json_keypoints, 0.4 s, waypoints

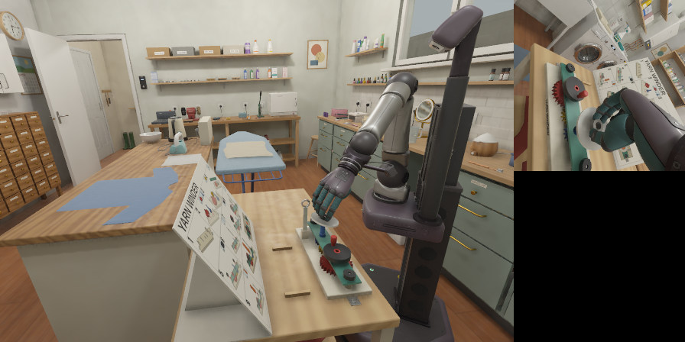R 235 467 109, 33 13 -94, 11 98 18, 17, tips 15 31 124, 21 61 125, 4 64 126, -13 56 121, -28 58 109. Base. Camera 132 1104 469, 43 -84 -33, -90 -44 -4
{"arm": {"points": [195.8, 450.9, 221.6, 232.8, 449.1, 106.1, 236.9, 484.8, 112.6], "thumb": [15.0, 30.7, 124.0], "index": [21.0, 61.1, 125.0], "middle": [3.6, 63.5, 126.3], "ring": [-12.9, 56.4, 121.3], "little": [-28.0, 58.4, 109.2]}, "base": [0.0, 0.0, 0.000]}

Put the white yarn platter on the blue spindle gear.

{"arm": {"points": [203.7, 456.5, 217.5, 240.6, 461.2, 102.9, 243.0, 482.2, 106.6], "thumb": [14.3, 43.8, 119.9], "index": [20.7, 56.8, 123.8], "middle": [4.3, 53.0, 122.3], "ring": [-12.9, 57.1, 121.3], "little": [-27.8, 59.1, 109.2]}, "base": [0.0, 0.1, 0.000]}
